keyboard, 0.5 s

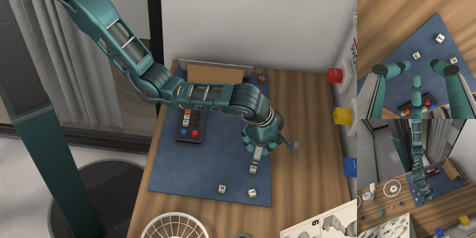R 219 832 604, 0 100 0, -98 0 -21, 28, tips 0 -23 153, 19 11 153, -19 11 152. Base. Camera 932, -1 75 66, 100 1 0

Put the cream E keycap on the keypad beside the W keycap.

> f41
